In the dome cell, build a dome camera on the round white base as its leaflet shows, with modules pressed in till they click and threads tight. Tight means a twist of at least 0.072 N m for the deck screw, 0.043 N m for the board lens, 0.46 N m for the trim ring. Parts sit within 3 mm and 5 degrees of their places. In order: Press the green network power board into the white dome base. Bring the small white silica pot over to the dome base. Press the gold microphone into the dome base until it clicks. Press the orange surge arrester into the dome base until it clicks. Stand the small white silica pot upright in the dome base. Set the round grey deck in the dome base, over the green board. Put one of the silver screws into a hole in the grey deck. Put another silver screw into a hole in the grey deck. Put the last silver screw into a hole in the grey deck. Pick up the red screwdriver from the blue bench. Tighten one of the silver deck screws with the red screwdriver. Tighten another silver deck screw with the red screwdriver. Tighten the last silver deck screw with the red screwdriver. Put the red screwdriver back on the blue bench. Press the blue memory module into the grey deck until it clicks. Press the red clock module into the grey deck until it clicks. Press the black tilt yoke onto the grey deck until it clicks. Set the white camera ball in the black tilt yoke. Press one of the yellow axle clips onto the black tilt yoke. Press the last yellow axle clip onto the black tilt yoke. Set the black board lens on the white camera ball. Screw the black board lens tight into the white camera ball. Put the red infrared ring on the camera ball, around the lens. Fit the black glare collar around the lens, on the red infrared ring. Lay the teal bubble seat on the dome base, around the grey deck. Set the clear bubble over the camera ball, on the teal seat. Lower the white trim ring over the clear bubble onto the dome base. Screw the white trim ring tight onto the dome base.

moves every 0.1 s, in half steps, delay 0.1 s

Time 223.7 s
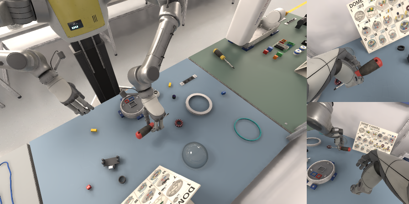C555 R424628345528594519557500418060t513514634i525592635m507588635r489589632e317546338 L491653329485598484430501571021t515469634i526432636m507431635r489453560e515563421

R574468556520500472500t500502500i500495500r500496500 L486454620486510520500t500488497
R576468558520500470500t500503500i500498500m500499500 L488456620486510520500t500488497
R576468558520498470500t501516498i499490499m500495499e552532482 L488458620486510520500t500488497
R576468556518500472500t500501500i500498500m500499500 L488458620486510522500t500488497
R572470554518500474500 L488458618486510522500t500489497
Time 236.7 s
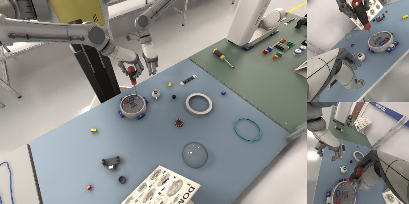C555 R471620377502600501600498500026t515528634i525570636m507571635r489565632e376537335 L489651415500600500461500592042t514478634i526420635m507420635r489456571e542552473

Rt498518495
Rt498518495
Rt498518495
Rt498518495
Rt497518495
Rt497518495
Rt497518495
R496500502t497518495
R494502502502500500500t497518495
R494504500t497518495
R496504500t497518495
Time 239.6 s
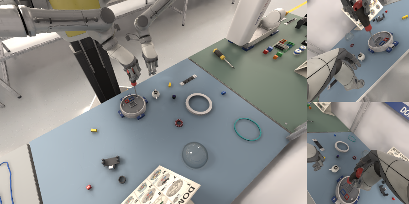C555 R471623377503600502575500434026t515528634i525569635m506571635r489565632e387538339 L488651415500600500461500592042t514478634i526420635m507420635r489456571e542552473

R500502502498614502500t497518495
R498502500498616502500t497518495
R498500500496614502500t497518495e586512560
R496502500498614502500t497518495e576484568
R498500500498614502500t497518495e566474570
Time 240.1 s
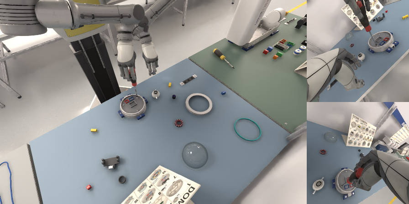C555 R471623377502600499482500402026t515528634i525570635m506571635r489565632e411541352 L489651415500600500461500592042t514478634i526420635m507420635r489456571e542552473

R498500500498614502500t497518495e552488556
R498500498500614500500t496518495e540504540
R496500496500614500500t496518495e524522518
R496500496500614500500t496518495
R496500498502614500500t496518495
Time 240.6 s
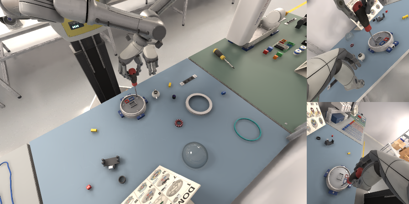C555 R471623376500600497406499466026t515528634i525570635m506571635r489565632e423538364 L489651415500600500461500592042t514478634i526420635m507420635r489456571e542552473

R494502500502614498500t496518495
R492500500500614498500t496518495
R494500500500614500500t496518495e456532452
R494502500502614500500t496518495
R494502502502614498500t496518495
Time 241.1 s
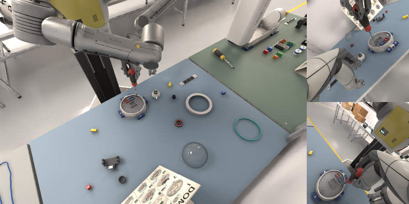C555 R471623376498600498422499563026t515528634i525570635m506571635r489565632e416549354 L489651415500600500461500592042t514478634i526420635m507420635r489456571e542552473

R494502500502614498500t496518495
R494500500502614498500t496518495
R494502502502616498500t496518495
R494502502502616496500t496518495
R496502502502614496500t496518495
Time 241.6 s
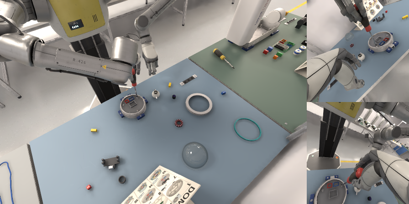C555 R471623377497600500515500599026t515528634i525569635m506571635r489565632e394549339 L488651415500600500461500592042t514478634i526420635m507420635r489456571e542552473

R496502502502614496500t496518495
R496502504502614498500t496518495
R498502506502614498500t496518495
R500502506502608498500t496518495
R498500506500590498500t496518495
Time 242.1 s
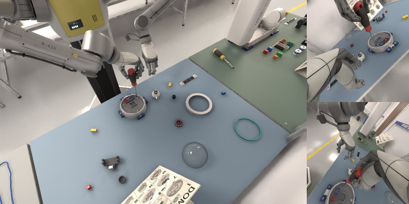C555 R471623377500600503592499539026t515528634i525569635m506571635r489565632e380529339 L488651415500600500461500592042t514478634i526420635m507420635r489456571e542552474

R498500500498566498500t495518495e564404588
R496500496498534498500t495518495
R494500494498512498500t495518495
Rt495518495
Rt495518495
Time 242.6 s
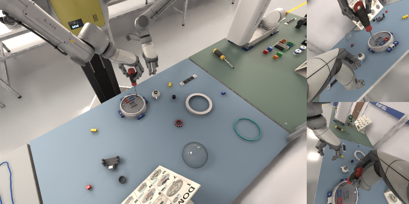C555 R471623377502600503600498500026t515528634i525570635m506571635r489565632e390508356 L488651415500600500461500592042t514478634i526420635m507420635r489456571e542552473

Rt495518495
Rt495518495
Rt495518495
Rt495518495
Rt495518495i498489497m501494498
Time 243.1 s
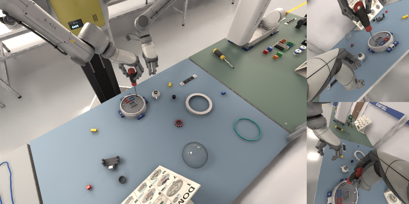C555 R471623378502600502600498501026t515528634i525570635m506571635r489565632e391508356 L489651415500600500461500592042t514478634i526420635m507420635r489456571e542552473

Rt495518495
R496496500t495518495
R498492500t495518495
R498488500t495518494
R498486502500492500500t495518495
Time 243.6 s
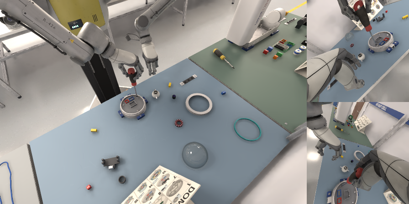C555 R471622377502600502600498501026t515528634i525570636m507571635r489565632e390507356 L489651415500600500461500592042t514478634i526420635m507420635r489456571e542552473

R496486504500468500500t495518495
R496488502500438500500t495518495
R494492496500412500500t495518495
R494498492500396500500t495518495
R496498492502388500500t495518495
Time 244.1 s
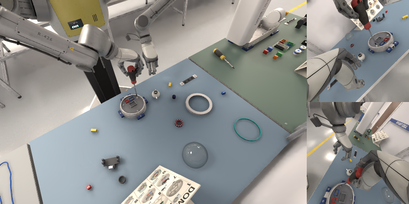C555 R470620378500600501587499548026t515528634i525570636m507571635r489565632e381521343 L488651415500600500461500592042t514478634i526420635m507420635r489456571e542552473

R498498498502386500500t495518495
R500498502502386500500t495518495e572572506
R500498504500386502500t495518495
R500496502500386502500t495518495
R500496502500386502500t495518495
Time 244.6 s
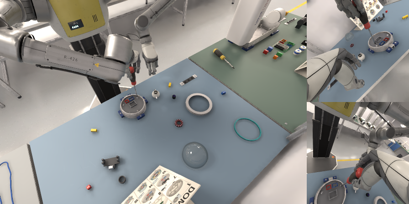C555 R470620376499600501504499600026t515528634i525570636m507571635r489565632e390544339 L489651415500600500461500592042t514478634i526420635m507420635r489456571e542552473

R500498500500384502500t495518495e606514562
R500498502498386502500t495518495e602492572
R500498504496386502500t495518495
R498498504496386502500t495518495
R498496502498386502500t495518495
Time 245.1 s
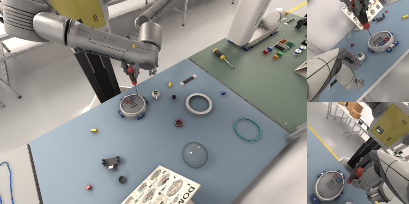C555 R471620376499600500416500554026t515528634i525570636m507571635r489565632e414545353 L489651415500600500461500592042t514478634i526420635m507420635r489456571e542552473

R498496502498386502500t495518495
R498496502496386502500t495518495
R498498502496386500500t495518495e516450538
R500496504498384500500t495518495
R498496504498386500500t495518495
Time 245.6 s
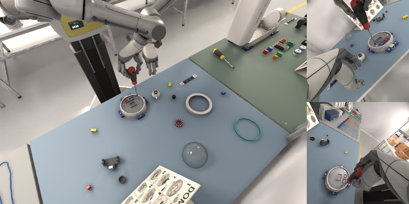C555 R471620376501600499410500456026t515528634i525570636m507571635r489565632e422536364 L489651415500600500461500592042t514478634i526420635m507420635r489456571e542552473

R498496504498386500500t495518495
R496498504498386500500t495518495m499494498
R496496504498386500500t495518495e456466474
R496496504498386500500t495518495
R496496504500386500500t495518495
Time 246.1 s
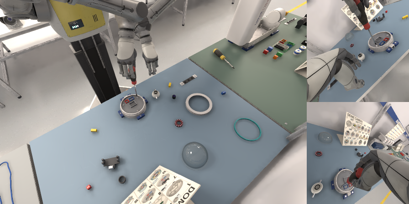C555 R472620377502600499493499400026t515528634i525570636m507571635r489565632e415524363 L489651415500600500461500592042t514478634i526420635m507420635r489456571e542552473

R494498504500386500500t495518495
R494498504500386498500t494518495e412488444
R494498504500386498500t494518495
R492498502502386500500t494518495
R492502500502392500500t494518495e420506458
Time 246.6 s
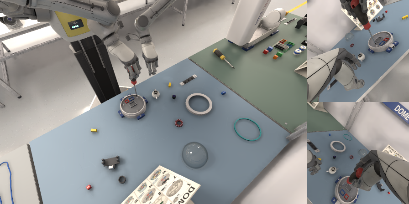C555 R471620377501600500582499443026t515528634i525570636m506571635r489565632e395519350 L489651415500600500461500592042t514478634i526420635m507420635r489456571e542552473

R492502500502408498500t494518495
R496500502502432498500t494518495
R500496502502464496500t494518495
Rt494518495
R498498502502498498500t494518495
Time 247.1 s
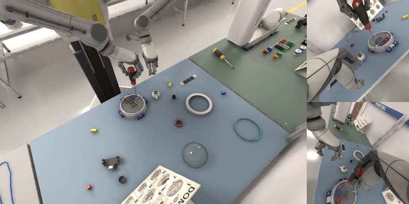C555 R471621377501600501600499500026t515528634i525570636m506571635r489565632e383520345 L489651415500600500461500592042t514478634i526420635m507420635r489456571e542552473

Rt494518495
R496498500502500500500t494518495
Rt494518495
Rt494518495i499489496
Rt494518495
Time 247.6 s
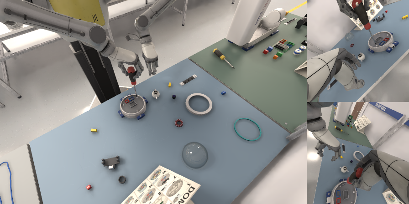C555 R471621377502600502600498500026t515528634i525570636m506571635r489565632e382520344 L489651415500600500461500592042t514478634i526420635m507420635r489456571e542552473

Rt494518495
Rt494518495
Rt494518495
Rt494518495
R496500502t494518495
R496502502498500500500t494518495
R496504502t494518495
R496504502t494518495
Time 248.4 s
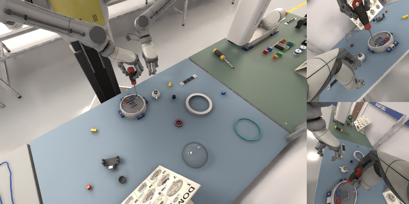C555 R471621377501600502600499500026t515528634i525569635m506571635r489565632e382520344 L489651415500600500461500592042t514478634i526420635m507420635r489456571e542552473

R496504502t494518495
R496504502t494518495
R496504502t494518495
R496504502t494518495
Rt494518495
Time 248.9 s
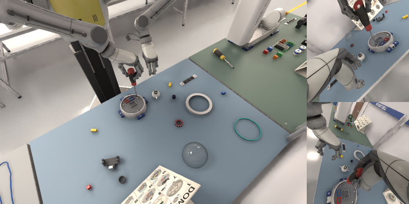C555 R471623377501600501600499500026t515528634i525569635m506571635r489565632e383521344 L489651415500600500461500592042t514478634i526420635m507420635r489456571e542552473

R498500502t494518495
Rt494518495
R496500502t493518495
Rt493518495
Rt493518495
Rt493518495
Rt493518495
Rt493518495
R496502502500516500500t493518495
R496504502500544500500t493518495
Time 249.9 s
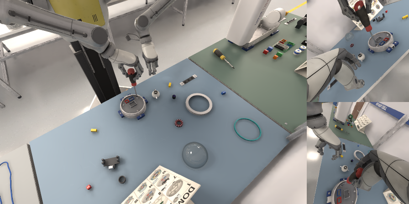C555 R470623377501600501600499500026t515528634i525569635m506571635r489565632e383521344 L489651415500600500461500592042t514478634i526420635m507420635r489456571e542552473

R500502502498574500500t493518495
R502502502498598500500t493518495e564514522
R504502502498610500500t493518495
R502500502498614500500t493518495e598510550
R500500500498614500500t493518495
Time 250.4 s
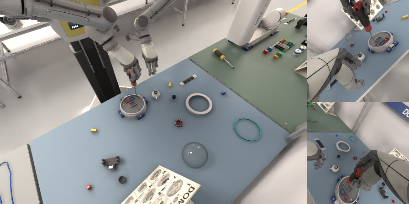C555 R471623377502600501578499437026t515528634i525569635m506571635r489565632e394523348 L488651415500600500461500592042t514478634i526420635m507420635r489456571e542552473

R500500500498614500500t493518495
R498500500498614502500t493518495
R498500500498614502500t493518495e572538544
R498500500498614502500t493518495
R498500500498614500500t493518495m501494498
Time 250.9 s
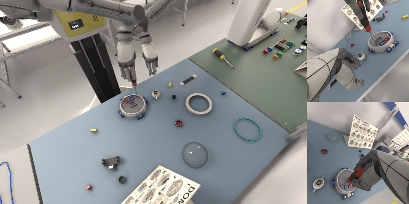C555 R471623377502600499485500401026t515528634i525569635m506571635r489565632e415529360 L489651415500600500461500592042t514478634i526420635m507420635r489456571e542552473

R496500498500614500500t493518495e536542520
R494500498500614500500t493518495e528536516
R494500498500614500500t493518495i498490497
R496500500500614500500t493518495
R494500498502614500500t493518495
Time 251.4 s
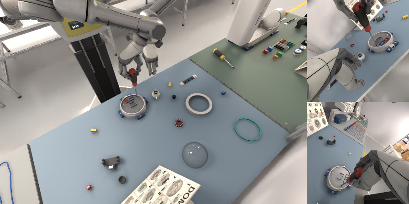C555 R471623377500600498407499462026t515528634i525569635m508571635r489565632e423539363 L489651415500600500461500592042t514478634i526420635m507420635r489456571e542552473

R494500498502614500500t493518495e478546464
R494500498502614500500t493518495
R494502500500614498500t493518495
R492502500500614498500t493518495
R492500500502614498500t493518495
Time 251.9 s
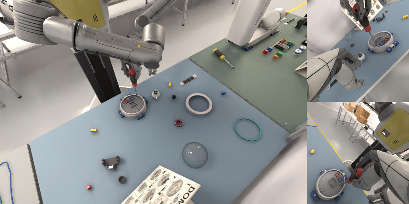C555 R471623376498600499420499560026t515528634i525569635m508571635r489565632e415549353 L489651415500600500461500592042t514478634i526420635m507420635r489456571e542552473

R494500502504614498500t493518495
R496502502504614498500t494518495
R496502502502616498500t494518495
R494502502502616498500t494518495
R494502502502614496500t494518495
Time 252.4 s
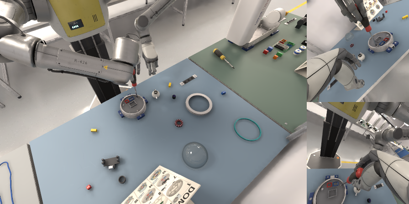C555 R471623377498600500510500599026t515528634i525569635m508571635r489565632e392549338 L488651415500600500461500592042t514478634i526420635m507420635r489456571e542552473

R496502502502614496500t494518495
R498502504502614498500t494518495
R498502506502614498500t494518495
R498500506500602498500t494518495
R498500504500584498500t494518495e574370604
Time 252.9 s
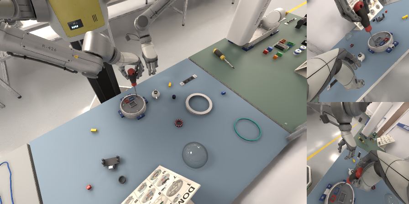C555 R471623377500600502591499542026t515528634i525569635m508571635r489565632e381526341 L488651415500600500461500592042t514478634i526420635m507420635r489456571e542552474

R498500498498556498500t494518495
R496500494496528498500t494518495m499494498
Rt494518495
Rt494518495
Rt494518495
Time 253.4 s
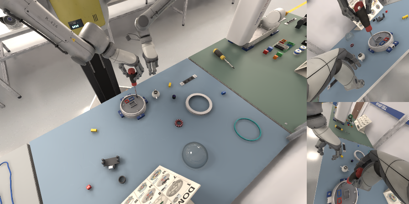C555 R471623377501600501600499500026t515528634i525570635m507571635r489565632e392507357 L489651415500600500461500592042t514478634i526420635m507420635r489456571e542552473

Rt494518495
Rt494518495
Rt494518495
Rt493518495
Rt493518495
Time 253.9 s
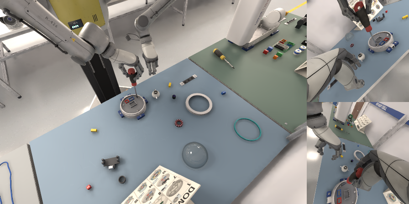C555 R471623378502600501600498500026t515528634i525570635m507571635r489565632e392507358 L489651415500600500461500592042t514478634i526420635m507420635r489456571e542552473

R496498500t493518495
R496494500t493518495i499490497
R498490500t493518495e490506490
R498486500t493518495
R496486502500484500500t493518495
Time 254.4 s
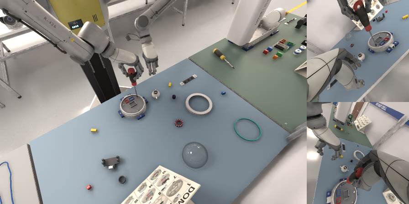C555 R471622377501600501600499500026t515528634i525569635m507571635r489565632e391506357 L489651415500600500461500592042t514478634i526420635m507420635r489456571e542552473

R496486504500458500500t493518495
R496490502502430500500t493518495
R496496496502406500500t493518495
R494498490500392500500t493518495
R496498490500386500500t493518495
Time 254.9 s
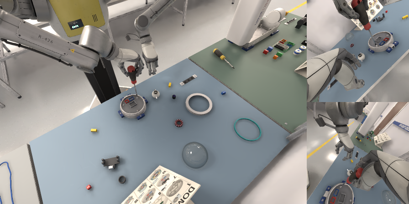C555 R471620378500600501584499554026t515528634i526569635m507571635r489565632e381522342 L488651415500600500461500592042t514478634i526420635m507420635r489456571e542552473

R498498498502386500500t493518495
R500498502502386500500t493518495
R500498502502386500500t493518495
R500498500500386502500t493518495
R500498500498386502500t493518495
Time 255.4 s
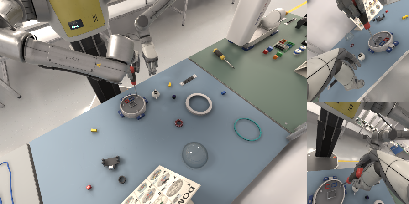C555 R470620376500600502487498599026t515528634i526569635m507571635r489565632e397547341 L489651415500600500461500592042t514478634i526420635m507420635r489456571e542552473

R500498500498386502500t493518495e606504566
R500498502498386502500t493518495
R500496502496386502500t493518495
R498496502496386502500t493518495e572478568
R498496502496386502500t493518495
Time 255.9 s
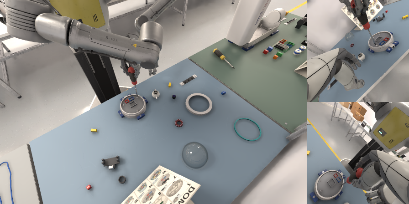C555 R471620376500600501413499549026t515528634i526569635m507571635r489565632e415546353 L489651415500600500461500592042t514478634i526420635m507420635r489456571e542552473

R498496502496386502500t493518495
R498498502496386502500t493518495
R498498502496386500500t493518495
R498496502498386500500t493518495
R498494502498386500500t493518495e488446514
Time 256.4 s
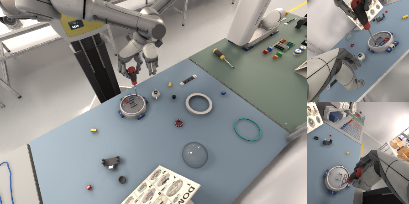C555 R471621376500600499413500450026t515528634i526569635m507571635r489565632e422536364 L489651415500600500461500592042t514478634i526420635m507420635r489456571e542552473

R498496502498386500500t493518495
R496496504498386500500t493518495e464462484
R496496504498386500500t493518495
R496496502498386498500t493518495
R496496502500386498500t493518495
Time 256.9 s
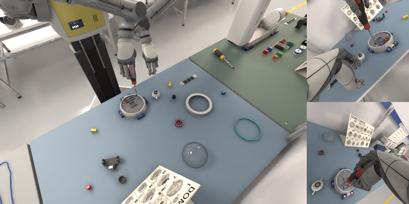C555 R471620377501600499499499400026t515528634i526569635m507571635r489565632e414524362 L489651415500600500461500592042t514478634i526420635m507420635r489456571e542552473

R496496504500386498500t493518495
R494498502500388500500t493518495e414492444
R494500502500388500500t493518495
R494500502502386498500t493518495e410506450
R492502500502396498500t493518495
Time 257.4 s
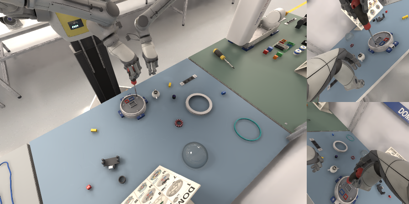C555 R471621378500600500585499448026t515528634i526569635m507571635r489565632e394519350 L489651415500600500461500592042t514478634i526420635m507420635r489456571e542552473

R492500500502414498500t493518495
R498498500502442496500t493518495
R502496498502474496500t493518495
Rt493518495
Rt493518495
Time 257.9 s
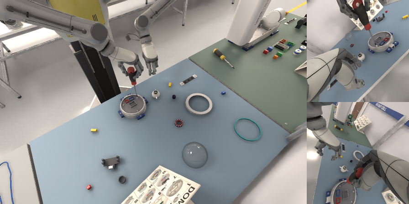C555 R471621377501600500600499500026t515528634i526569635m507571635r489565632e383520345 L489651415500600500461500592042t514478634i526420635m507420635r489456571e542552473

Rt493518495
Rt493518495
Rt493518495
Rt493518495
Rt493518495
Rt493518495
Rt493518495
Rt493518495
R496500502t493518495
R494502502t493518495
R494504504t493518495
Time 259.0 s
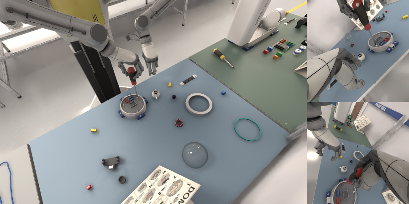C555 R471621377502600501600498500026t515528634i526569635m507571635r489565632e382520344 L489651415500600500461500592042t514478634i526420635m507420635r489456571e542552473

Rt493518495
R496502502t493518495
R496504502t493518495
R496506502t493518495
R496504502t493518495
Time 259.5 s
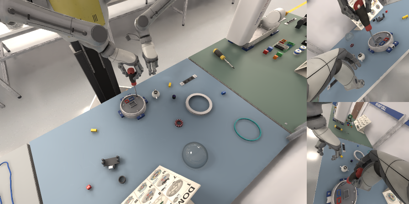C555 R470623377502600501600498500026t515528634i526569635m507571635r489565632e383521344 L489651415500600500461500592042t514478634i526420635m507420635r489456571e542552473

R496502502t493518495
Rt493518495
Rt493518495
Rt493518495
Rt493518495
Rt493518495
Rt493518495
R496500502500512500500t493518495
R498502502500536502500t493518495
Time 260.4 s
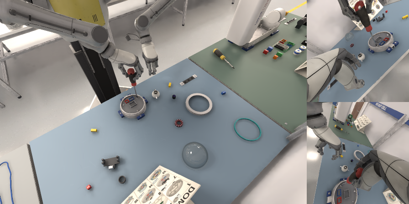C555 R470623377502600501600498500026t515528634i526569635m507571635r489565632e383521344 L489651415500600500461500592042t514478634i526420635m507420635r489456571e542552473

R500504502498566502500t493518495
R502502502498594500500t493518495e562512522
R502502500498608498500t493518495
R502502500498614500500t493518495e594510546
R502500500498614502500t493518495
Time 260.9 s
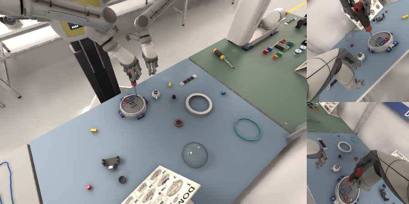C555 R471623377502600501580499440026t515528634i526569635m507571635r489565632e393523348 L488651415500600500461500592042t514478634i526420635m507420635r489456571e542552473

R500500500498614502500t493518495
R498502498498614502500t493518495
R496500498498614502500t493518495
R496500500498614502500t493518495e562542538
R498502500498614502500t493518495
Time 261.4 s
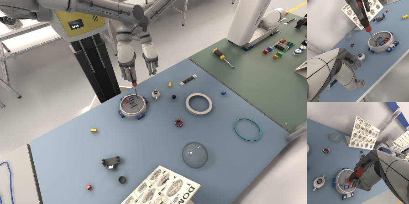C555 R472623377501600500489500401026t515528634i526569635m507571635r489565632e414529359 L489651415500600500461500592042t514478634i526420635m507420635r489456571e542552473

R498500498500614500500t493518495
R494500498500614500500t493518495e528538514
R494502498500614500500t493518495
R496500500500614500500t493518495
R494500498502614500500t493518495e492552474
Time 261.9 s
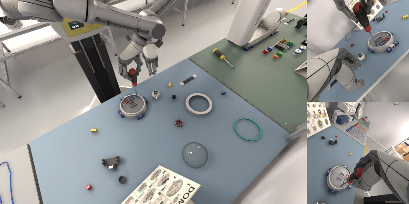C555 R471624377500600498405499468026t515528634i526569635m507571635r489565632e423542362 L489651415500600500461500592042t514478634i526420635m507420635r489456571e542552473

R494502498502614500500t493518495
R494502498502612498500t493518495
R494502500502614498500t493518495
R492502500502614498500t493518495
R492502500502614498500t493518495
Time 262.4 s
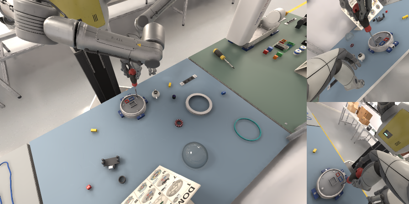C555 R471624376499600499417500556026t515528634i526569635m507571635r489565632e416549353 L489651415500600500461500592042t514478634i526420635m507420635r489456571e542552473

R494502500502614498500t493518495
R494502500504616498500t493518495
R496502502504616498500t493518494
R496502502502614498500t493518494
R496502502502614496500t493518495
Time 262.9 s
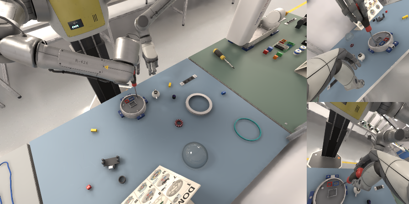C555 R471624377499600500506500600026t515528634i526569635m507571635r489565632e393550338 L488651415500600500461500592042t514478634i526420635m507420635r489456571e542552473

R496502502502614496500t493518495
R496502502502614496500t493518495
R498502506502614498500t493518495e512360552
R498500506502606498500t493518495
R500500502500588498500t493518495
